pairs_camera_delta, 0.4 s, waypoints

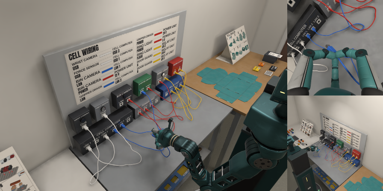R 73 229 1111, -37 15 92, 68 72 16, 1, tips 0 -6 134, 8 5 137, -9 5 137. Base. Camera 976, 1 -79 -61

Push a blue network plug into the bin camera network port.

position x=-46 y=-46 z=+28 rotation rx=+16.4 ry=+7.9 rz=-9.3 grip=-1 thumb thumb_x=+0 thumb_y=+7 thumb_z=-5 index index_x=-16 index_y=-9 index_z=-13 middle middle_x=+14 middle_y=-9 middle_z=-12 | base forward=+0 left=+0 turn_left=+0.0
